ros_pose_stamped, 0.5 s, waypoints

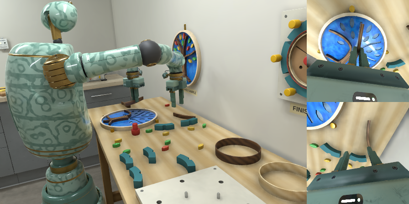R 571 -105 94, 0 -1 -100, 88 47 0, 55. L 408 74 101, 1 0 -100, 54 -84 0, 8. Base. Camera 76 -1134 416, 33 91 -26, 93 -36 -8
right_pose: {position: {x: 0.5710, y: -0.1055, z: 0.0943}, orientation: {x: 0.514, y: 0.858, z: -0.002, w: 0.001}}
right_gripper: {position: 0.0548}
left_pose: {position: {x: 0.4079, y: 0.0740, z: 0.1010}, orientation: {x: 0.959, y: 0.283, z: 0.004, w: 0.001}}
left_gripper: {position: 0.0080}
base: {forward: 0.0000, left: 0.0000, turn_left: 0.000}

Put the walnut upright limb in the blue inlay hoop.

right_pose: {position: {x: 0.6004, y: -0.0846, z: 0.0503}, orientation: {x: 0.514, y: 0.858, z: -0.007, w: 0.000}}
right_gripper: {position: 0.0554}
left_pose: {position: {x: 0.4149, y: 0.0756, z: 0.0530}, orientation: {x: 0.959, y: 0.284, z: 0.004, w: 0.002}}
left_gripper: {position: 0.0000}
base: {forward: 0.0002, left: 0.0000, turn_left: 0.000}
